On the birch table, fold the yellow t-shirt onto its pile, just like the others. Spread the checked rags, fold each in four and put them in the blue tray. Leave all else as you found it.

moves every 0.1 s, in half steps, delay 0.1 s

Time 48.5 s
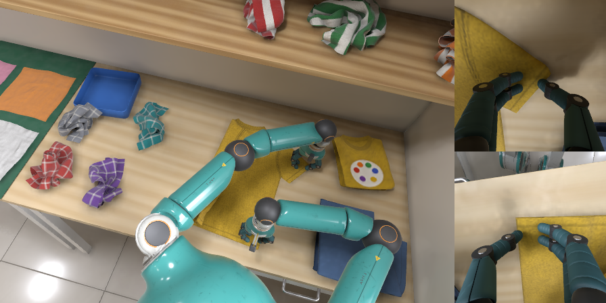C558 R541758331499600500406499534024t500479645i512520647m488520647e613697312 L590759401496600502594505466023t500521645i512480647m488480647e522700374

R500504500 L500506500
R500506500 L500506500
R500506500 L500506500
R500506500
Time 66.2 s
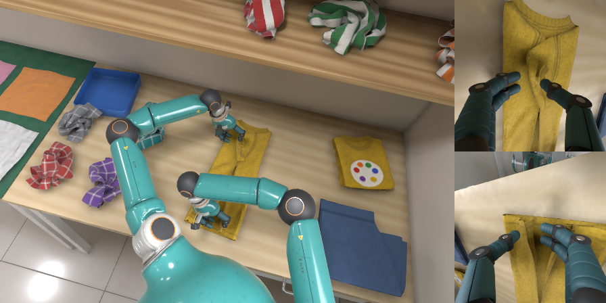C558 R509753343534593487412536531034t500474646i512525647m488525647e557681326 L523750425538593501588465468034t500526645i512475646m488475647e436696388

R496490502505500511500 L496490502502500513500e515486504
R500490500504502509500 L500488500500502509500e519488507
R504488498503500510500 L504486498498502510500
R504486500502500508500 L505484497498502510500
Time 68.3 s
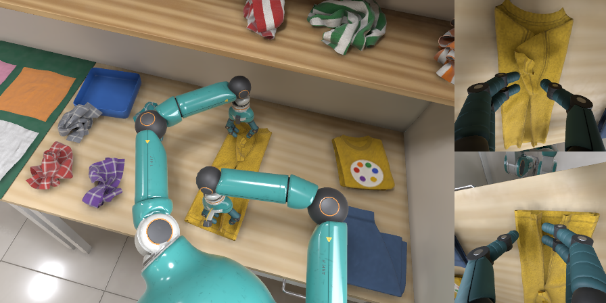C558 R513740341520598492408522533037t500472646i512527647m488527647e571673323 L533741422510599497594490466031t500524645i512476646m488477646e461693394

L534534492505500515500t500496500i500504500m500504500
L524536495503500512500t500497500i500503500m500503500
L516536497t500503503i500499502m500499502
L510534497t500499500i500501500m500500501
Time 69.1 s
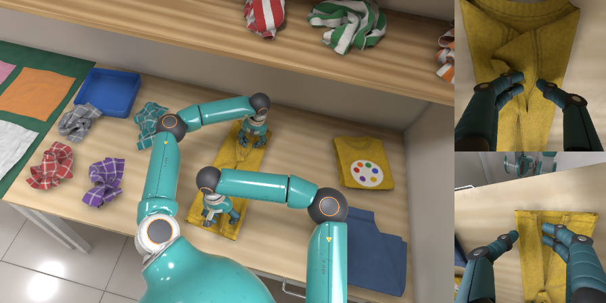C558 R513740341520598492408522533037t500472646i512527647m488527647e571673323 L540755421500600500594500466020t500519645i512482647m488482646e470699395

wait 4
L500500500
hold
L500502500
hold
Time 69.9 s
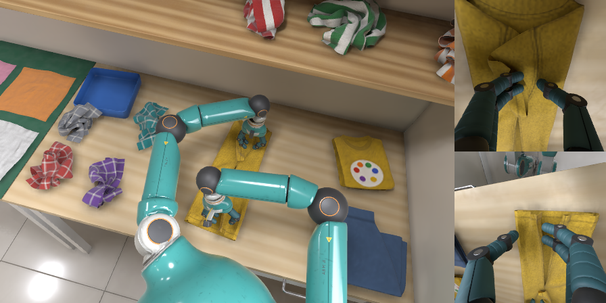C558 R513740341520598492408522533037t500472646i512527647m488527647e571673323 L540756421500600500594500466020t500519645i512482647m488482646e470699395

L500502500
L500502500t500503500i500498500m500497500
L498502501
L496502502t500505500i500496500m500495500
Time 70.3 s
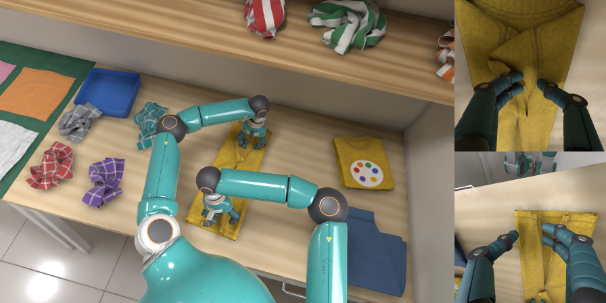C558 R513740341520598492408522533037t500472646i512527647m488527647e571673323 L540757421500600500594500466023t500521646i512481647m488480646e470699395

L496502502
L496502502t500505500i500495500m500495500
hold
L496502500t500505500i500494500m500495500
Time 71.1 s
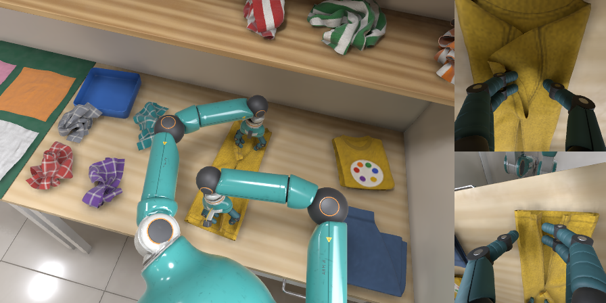C558 R513740341520598492408522533037t500472646i512527647m488527647e571673323 L539757421500600500594500466043t500531646i512471647m488471646e469699395

Li500494499
L496502502t500505500i500492499m500494500
Li500493500m500494500
L496502502t500505500i500492500m500492500
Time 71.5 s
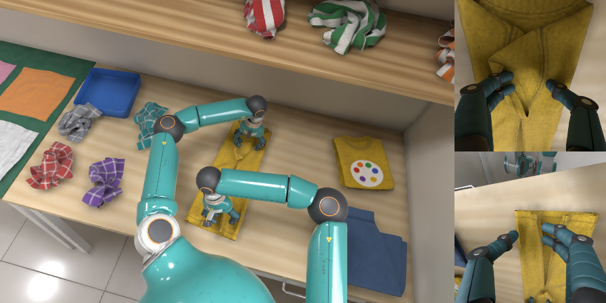C558 R513740341520598492408522533037t500472646i512527647m488527647e571673323 L538758422500600500594500466054t500536645i512464646m488465646e468699395

Li500493500m500493500
L496502502t500506500i500492500m500491500
Lt500506500
L496502500t500508500i500493500m500491500
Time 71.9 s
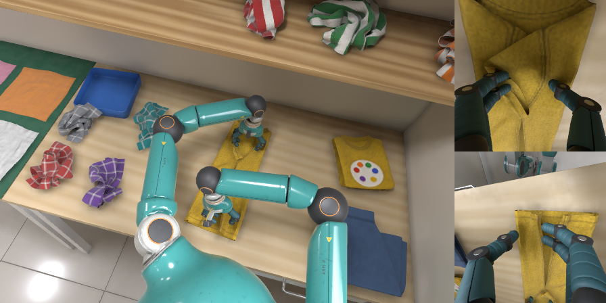C558 R513740341520598492408522533037t500472646i512527647m488527647e571673323 L537758422500600500594500466067t500541645i512456646m488458646e468699395

L496500500
L496500502t500508500i500494500m500491500
L496502502t500507500
L496502502t500509500i500494501m500492500
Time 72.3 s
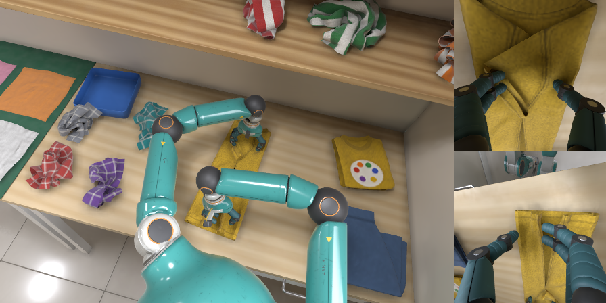C558 R513740341520598492408522533037t500472646i512527647m488527647e571673323 L536758422500600500594500466081t500548646i512451646m488450646e467699395

Lm500495500
L498500501t500509499i500493500m500494500
L496502502m500500499
L496502502t500508499i500492499m500501500
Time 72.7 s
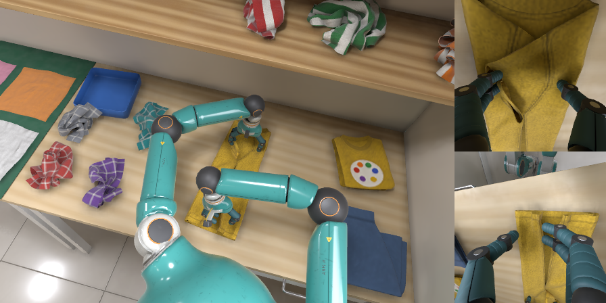C558 R513740341520598492408522533037t500472646i512527647m488527647e571673323 L536758422500600500594500466093t500555645i512447647m488444646e466699395

L496502502t500507499i500492499
Lt500508499i500490499m500498501
L496502500
Lt500507499i500492499m500496500
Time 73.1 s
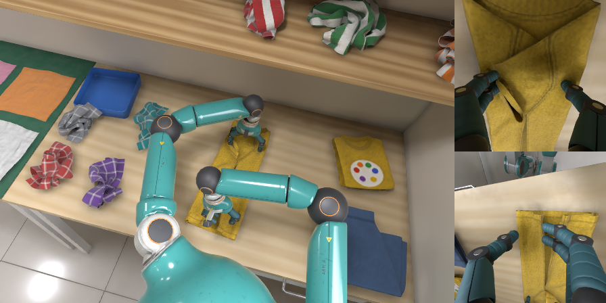C558 R513740341520598492408522533037t500472646i512527647m488527647e571673323 L535758423500600500594500466103t500561645i512439646m488444647e466699395

L498500501
L498500501t500507500i500494500m500495500
L496500502t500505500
L496502502t500505500i500495500m500495500
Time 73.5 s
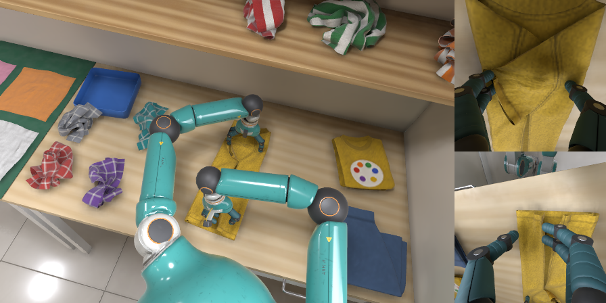C558 R513740341520598492408522533037t500472646i512527647m488527647e571673323 L534758423500600500594500466115t500568644i512433646m488439647e465699395

L496502502i500497500
Li500499500
Lt500501500i500502501
Lt500494501i500503501m500502500
Lt500489502i500507502m500505501
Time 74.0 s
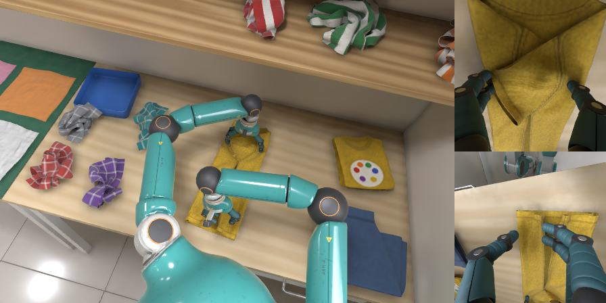C558 R513740341520598492408522533037t500472646i512527647m488527647e571673323 L534758423500600500594500466118t500569645i512431646m488437647e465699395

Lt500485503i500510503m500509502
L500498500t500486503i500511503m500509502
L500492500t500492502i500507502m500505501
L501488502t500495500i500505501m500503500
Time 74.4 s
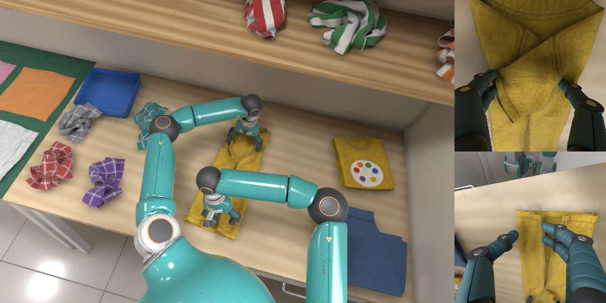C558 R513740341520598492408522533037t500472646i512527647m488527647e571673323 L534757423500600500594500466094t500554648i512440649m488446649e465699395

L501484502t500499499m500500499
L501482502i500501499m500500499
L499480503t500501499
L500478504t500501499
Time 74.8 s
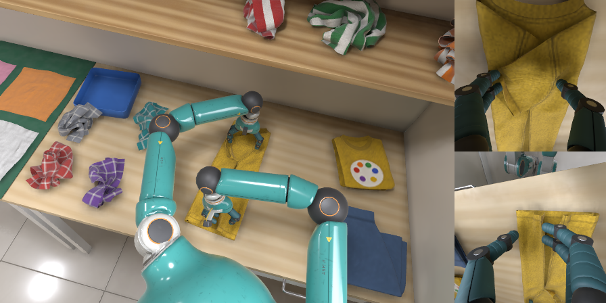C558 R513740341520598492408522533037t500472646i512527647m488527647e571673323 L534754423500600500594500466091t500553647i512443649m488446648e465698395

L501480506t500504499i500499499m500497499
L504480509t500505499i500500499
L506480513t500505499i500500498m500496499
L510482517t500499500i500501499m500501500
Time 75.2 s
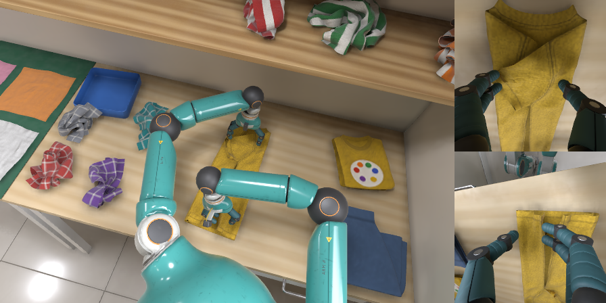C558 R513740341520598492408522533037t500472646i512527647m488527647e571673323 L535749425500600500594500466097t500557646i512443647m488444647e467696394

L514484524t500498500i500503500m500502500
L517486530t500491500i500504500m500505500
L517488532t500498500i500502500m500501500
L518488533t500498500i500504500m500504500
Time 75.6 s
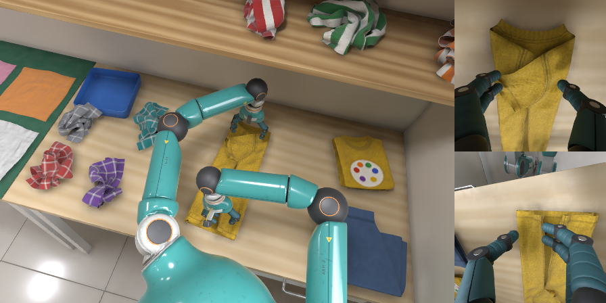C558 R513740341520598492408522533037t500472646i512527647m488527647e571673323 L538746431500600499594500466089t500552646i512446647m488446647e474695394

L518490533i500504500m500504500
L517492530t500493500i500510500m500509500
L515496526i500506500m500506500
L511498519t500501500i500501500m500501500
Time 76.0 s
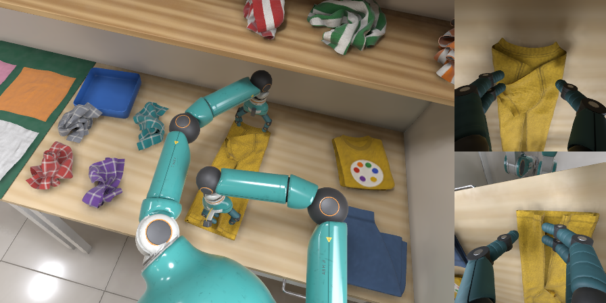C558 R513740341520598492408522533037t500472646i512527647m488527647e571673323 L542744438500600500594500466078t500548646i512453647m488453647e483695393

L504498509t500500499i500503500m500502500
Lt500499500m500502500
Lt500496500
Lt500492500i500506500m500506500
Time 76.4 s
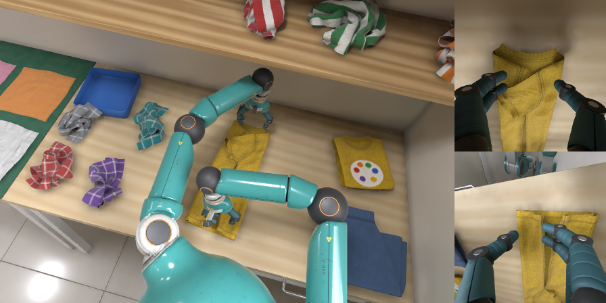C558 R513740341520598492408522533037t500472646i512527647m488527647e571673323 L542744439500600500594500466075t500547646i512455647m488455647e484695393

L500504500t500499500i500501500m500502500
L499514498t500498500i500503500m500503500
L496524497i500499500m500499500
L496532497
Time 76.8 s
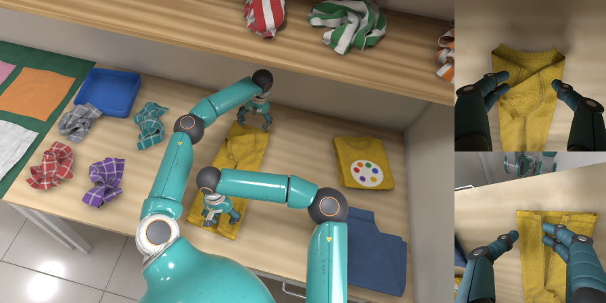C558 R513740341520598492408522533037t500472646i512527647m488527647e571673323 L542747439500600500594500466069t500544646i512458647m488458647e483696393

L496536497503500501500t500499500i500501500m500501500
L496538497i500501500m500501500
L496534497t500498500
L496528497t500495500i500504500m500504500
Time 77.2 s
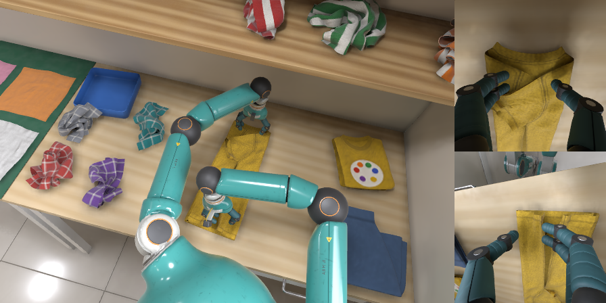C558 R513740341520598492408522533037t500472646i512527647m488527647e571673323 L541754438499600501594501466068t500543646i512458647m488458647e481700394

L497520499t500499500i500501500m500501500
hold
hold
hold
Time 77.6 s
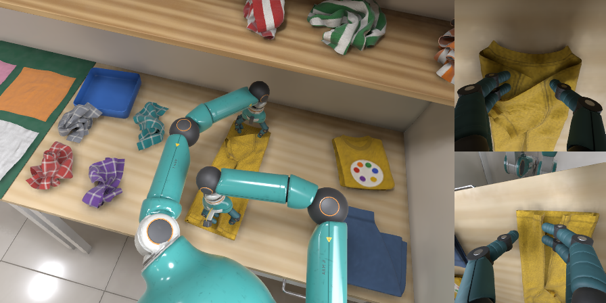C558 R513740341520598492408522533037t500472646i512527647m488527647e571673323 L541757438500600501594501466065t500542646i512460647m488459647e480701394

Li500499500
L500500500
L500502500
L500504500
hold
L500502500
L500502500
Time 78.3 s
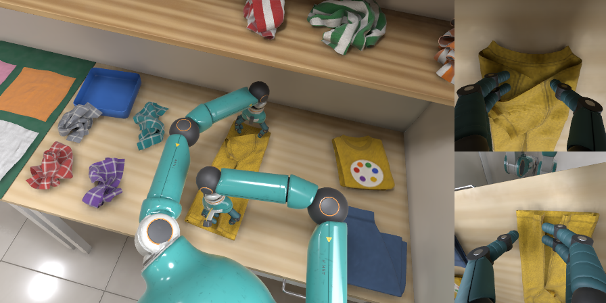C558 R513740341520598492408522533037t500472646i512527647m488527647e571673323 L541758438500600501594501466065t500542646i512459647m488459647e480701394

L500504500
Lt500503500i500497500m500497500
L500502500
L500502500
L500504500
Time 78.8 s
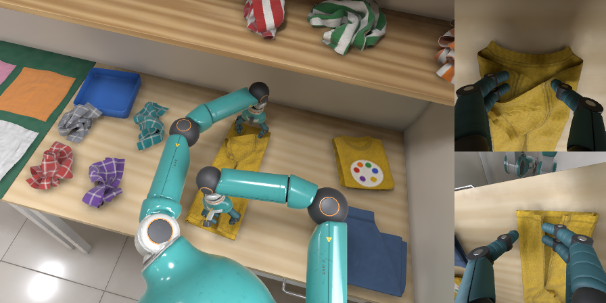C558 R513740341520598492408522533037t500472646i512527647m488527647e571673323 L541758438500600501594501466069t500544646i512457647m488457647e480702394

Lt500503500i500497500m500497500
L500504500
Lt500503500
L500504500
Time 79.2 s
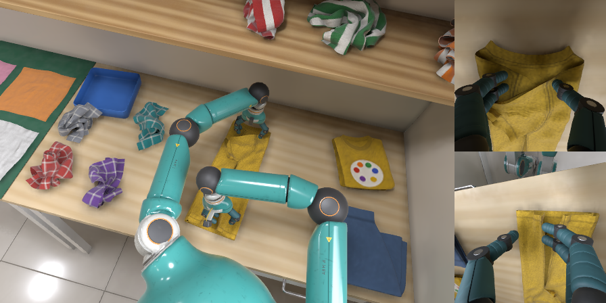C558 R513740341520598492408522533037t500472646i512527647m488527647e571673323 L541759438500600501594501466073t500546646i512455647m488455647e480702394

Lt500504500i500496500m500496500
L500502500t500505500i500495500m500495500
Lt500505500i500495500m500494500
Lt500504499
Lt500506499i500494499m500494499
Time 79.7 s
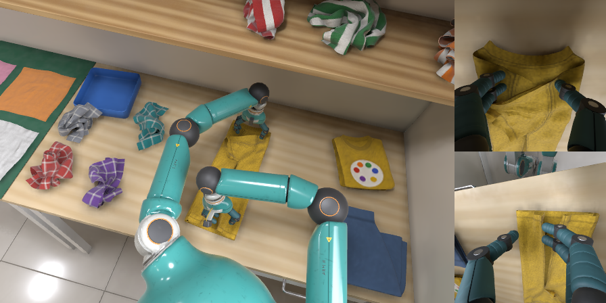C558 R513740341520598492408522533037t500472646i512527647m488527647e571673323 L541759438500600501594501466082t500550646i512451647m488451647e480702394

L500504500m500494499
Lt500504500i500495500
L500502500i500497500
Lt500504500i500496500m500495500
Lt500504500
Lt500506500i500495500m500494500
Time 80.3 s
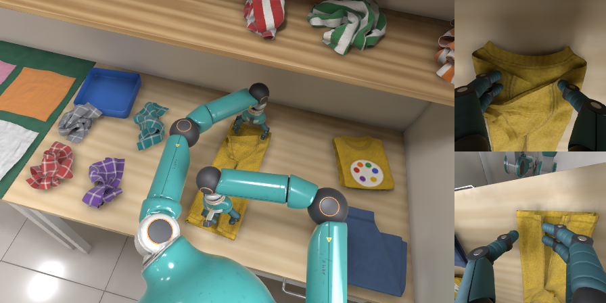C558 R513740341520598492408522533037t500472646i512527647m488527647e571673323 L541759438500600501594501466093t500555645i512445646m488445646e480702394

Lt500506500i500495500m500495500
Lm500496500
hold
Lt500505500i500496500m500496500
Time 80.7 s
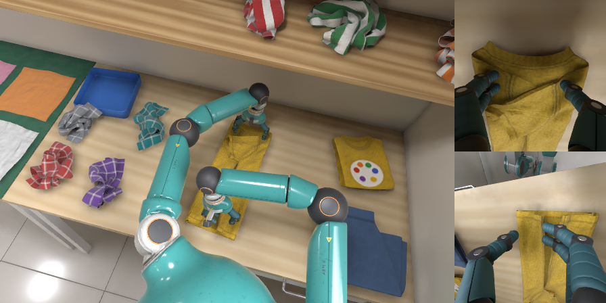C558 R513740341520598492408522533037t500472646i512527647m488527647e571673323 L541759438500600501594501466102t500560645i512441646m488440646e480702394

Lt500505499m500497500
Lt500506499i500494500m500495500
Lt500505499
Lt500506499i500494499m500495499
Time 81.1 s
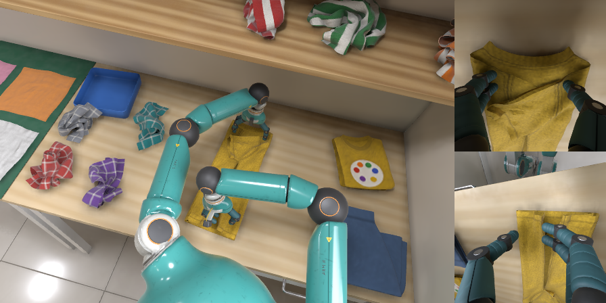C558 R513740341520598492408522533037t500472646i512527647m488527647e571673323 L541759438500600501594501466111t500565645i512437647m488436647e480702394

Lt500505499i500495499
L500502500t500507499i500494499m500495499
Lt500506500i500494500m500495500
L500502500t500504500i500496500
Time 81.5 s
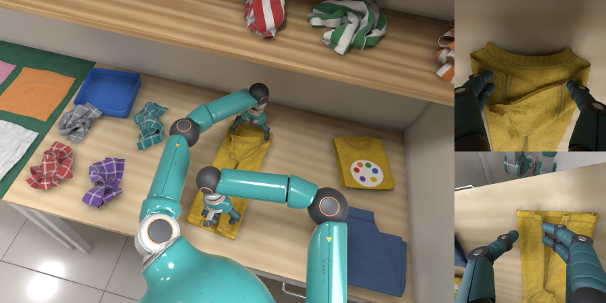C558 R513740341520598492408522533037t500472646i512527647m488527647e571673323 L541759438500600501594501466123t500571644i512430646m488431646e480702394

Lt500501501i500499500m500499501
Lt500501500i500498499m500498500
Lt500501500i500499500
L500504500t500503500i500496500m500496500
Lt500502500
L500502500t500502500i500496500m500496500
Lt500501501i500497500m500497500
Lt500500501
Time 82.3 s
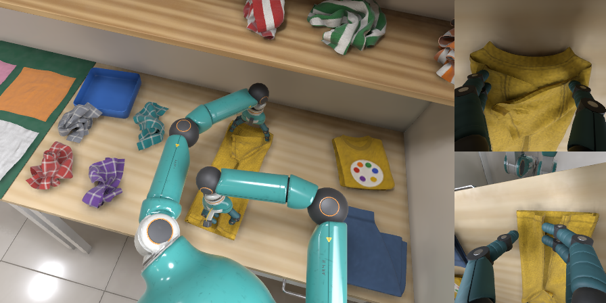C558 R513740341520598493408522533037t500472646i512527647m488527647e571673323 L541759438500600501594500466126t500574645i512425646m488425646e480702394

Lt500499501
Lt500499501m500501500
Li500501500
Lm500501500
Li500501500m500501500
L500502500i500501500m500502500
L500500500t500501500
L500496500
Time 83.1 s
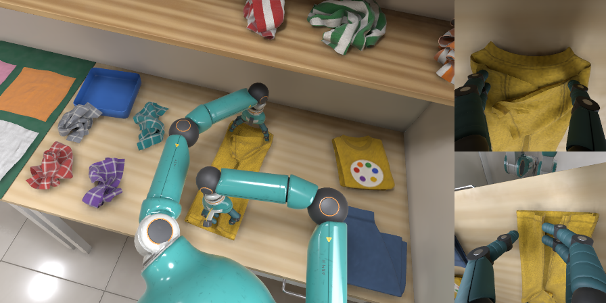C558 R513740341520598492408522533037t500472646i512527647m488527647e571673323 L541759438500600501594500466126t500573647i512425646m488426646e480702394

L501492502t500501499
L501490502t500501499
L500488500t500502499
L500486500
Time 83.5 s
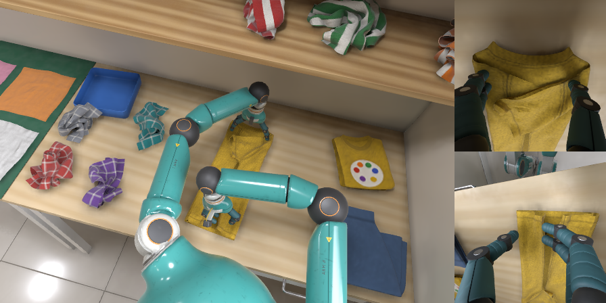C558 R513740341520598492408522533037t500472646i512527647m488527647e571673323 L541757438500600501594501466126t500574646i512426646m488426646e480701394

L500486500
L500486500
L500484500t500499500i500501500
L499484498
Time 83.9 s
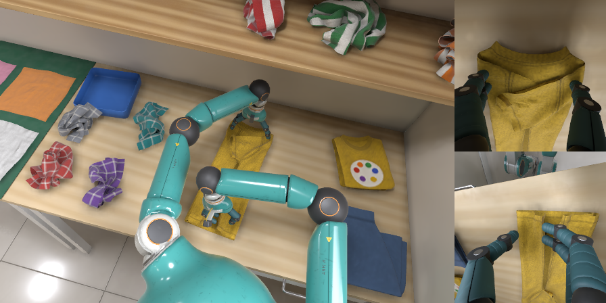C558 R513740341520598492408522533037t500472646i512527647m488527647e571673323 L541754438500600501594501466126t500575646i512426646m488426646e480699394

L497484495t500497500i500503500m500503500
L496482487t500496501i500503501m500504501
L492482479t500498500i500502500m500503500
L489482472t500497501i500503501m500503501
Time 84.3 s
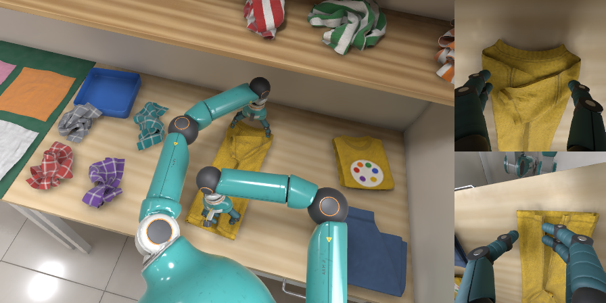C558 R513740341520598492408522533037t500472646i512527647m488527647e571673323 L540751436500600501594501466126t500572646i512429647m488429647e477698394

L487482469498500501500t500488503i500510503m500510503
L485482465t500497500i500504500m500504500
L486482462t500496498i500505499m500506499
L484484461t500499499i500498499m500498499
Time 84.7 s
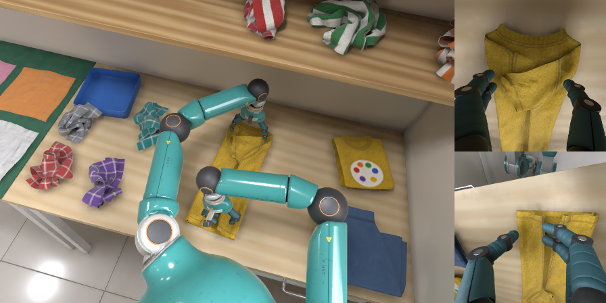C558 R513740341520598492408522533037t500472646i512527647m488527647e571673323 L538747430499600501594501466112t500564648i512435649m488436648e472696394

L484484461t500490501i500506501m500506501
L484486463t500498499i500503499m500503499
L488486466t500496499i500509499m500506499
L488488470t500501499i500507499m500501499
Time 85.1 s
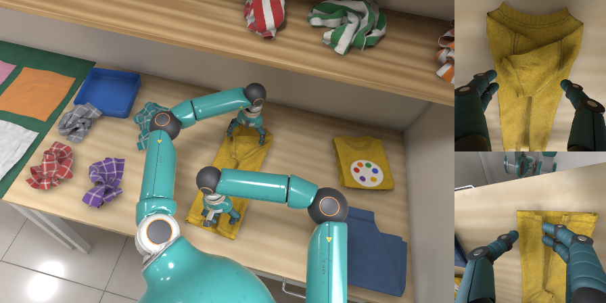C558 R513740341520598492408522533037t500472646i512527647m488527647e571673323 L534743421499600501594501466102t500560646i512440648m488441647e464694394

L491490476t500499499i500503499m500504499
L493496486t500498500i500502500m500504500
Lt500497500
Lt500499500i500502500
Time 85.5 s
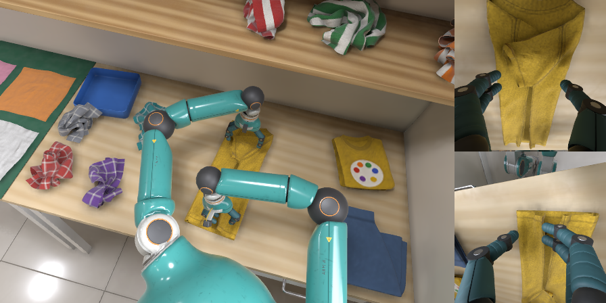C558 R513740341520598492408522533037t500472646i512527647m488527647e571673323 L532742416499600501594501466096t500558646i512445647m488445647e461693394

Lt500493500i500506500m500506500
L499500498t500499500i500501500m500501500
L495504485t500499500i500498500m500499500
L489508468i500497500
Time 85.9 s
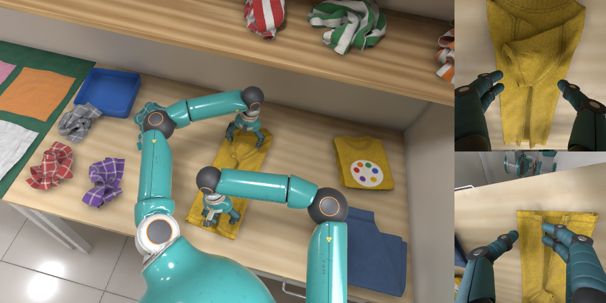C558 R513740341520598492408522533037t500472646i512527647m488527647e571673323 L532742416499600500594501466089t500555646i512448647m488448647e461693394

L484514457
L480518450
L482524449
L483526451
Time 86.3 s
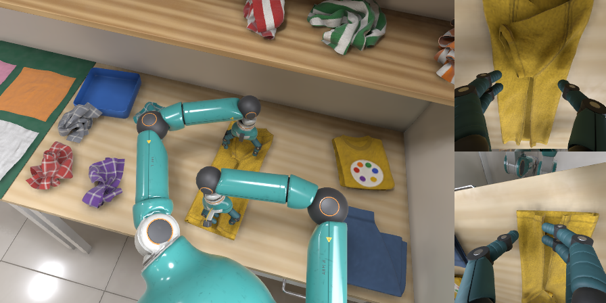C558 R513740341520598492408522533037t500472646i512527647m488527647e571673323 L528745406499600500594501466092t500555646i512446647m488446647e454694393

L487528460
L492528469e488500497
L494530478
L495528485
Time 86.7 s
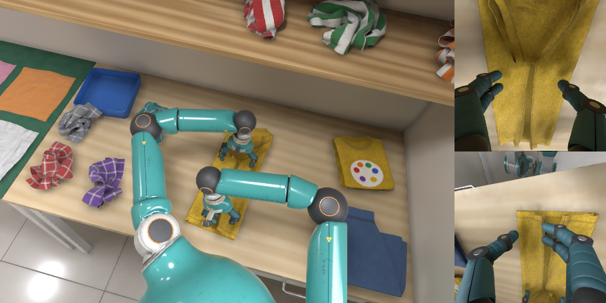C558 R513740341520598492408522533037t500472646i512527647m488527647e571673323 L526751398499600500594501466092t500555646i512446647m488446647e451695393

L497526490
L500520496
L501512497
hold
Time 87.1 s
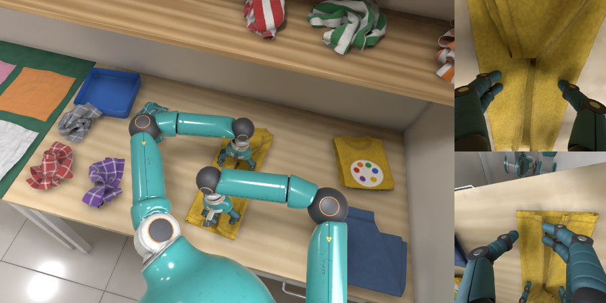C558 R513740341520598492408522533037t500472646i512527647m488527647e571673323 L525756396499600500594501466092t500555646i512446647m488446647e451696393

hold
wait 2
L500502500
hold
L500504500
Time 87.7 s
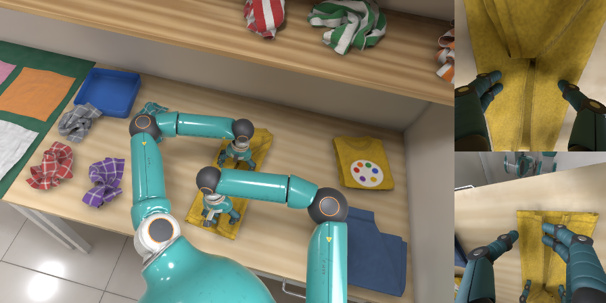C558 R513740341520598492408522533037t500472646i512527647m488527647e571673323 L525757396499600500594501466092t500555646i512446647m488446647e451697393

hold
L500504500
hold
L500502500
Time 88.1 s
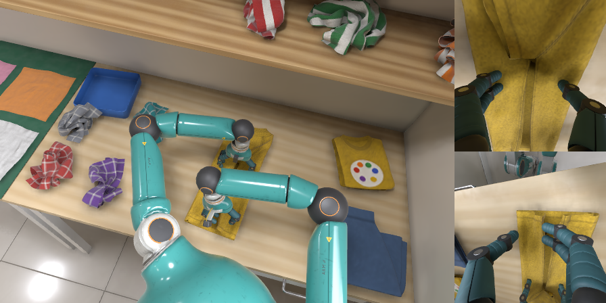C558 R513740341520598492408522533037t500472646i512527647m488527647e571673323 L525758396499600500594501466092t500555646i512446647m488446647e451697393

L500502500t500503500i500497500m500497500
hold
L500504500
hold
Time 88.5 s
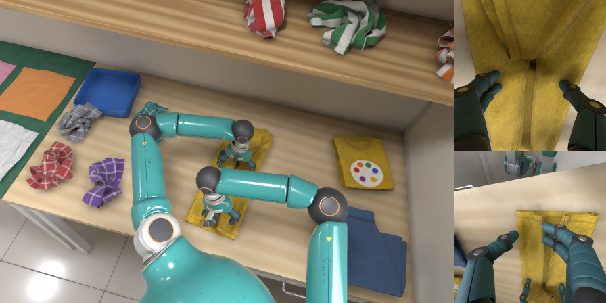C558 R513740341520598492408522533037t500472646i512527647m488527647e571673323 L525758396499600500594501466097t500557646i512444647m488444647e451697393

L500502500t500503500i500497500m500497500
L500502500
L500504500
hold
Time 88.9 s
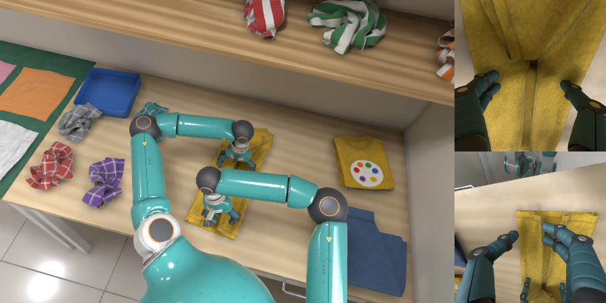C558 R513740341520598492408522533037t500472646i512527647m488527647e571673323 L525759396499600500594501466101t500560646i512441647m488441647e451697393

L500502500t500503500i500497500m500497500
L500504500t500504500
Lt500504499
hold
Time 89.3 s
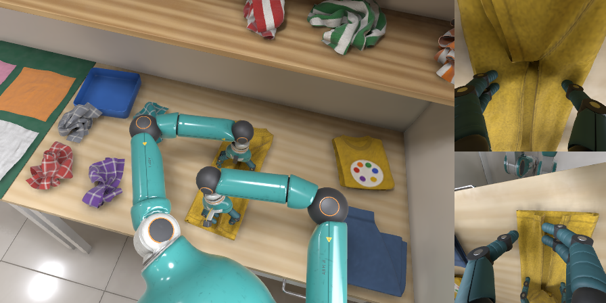C558 R513740341520598492408522533037t500472646i512527647m488527647e571673323 L525759396499600500594501466106t500562646i512439647m488440647e451698393

Lt500505499i500496500m500496500
Lt500505499i500495499m500495499
hold
L500502500i500497499m500497499
